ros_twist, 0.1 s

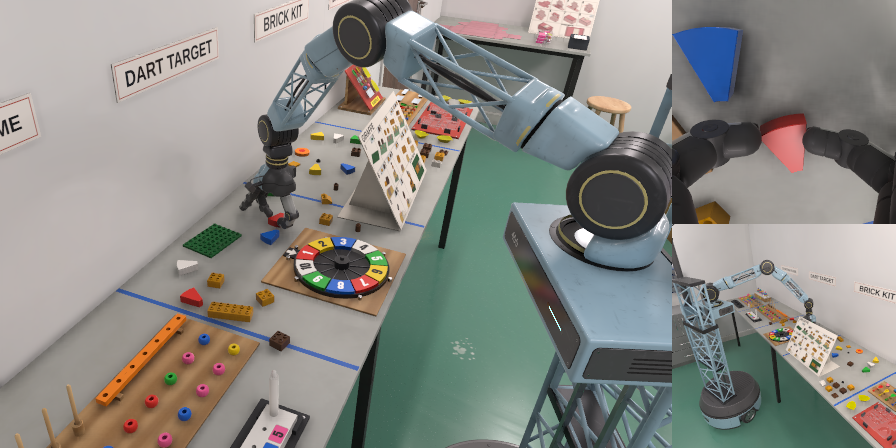R 643 -572 13, 3 -2 -100, 69 -72 4, 31, tips 0 -30 158, 30 108 170, 0 25 160, -30 109 169. Base. Camera 521 734 826, -3 -85 -53, -100 0 6

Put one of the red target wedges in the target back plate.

twist: {linear: {x: -0.002, y: 0.007, z: 0.104}, angular: {x: -0.02, y: -0.03, z: -0.04}}
gripper: {position: 0.016}
thumb: {thumb_x: 0.000, thumb_y: 0.000, thumb_z: 0.000}
index: {index_x: 0.000, index_y: 0.000, index_z: 0.000}
middle: {middle_x: 0.000, middle_y: 0.000, middle_z: 0.000}
ring: {ring_x: 0.000, ring_y: -0.013, ring_z: 0.008}
cmd_vel: {linear: {x: 0.000, y: 0.000}, angular: {z: 0.00}}
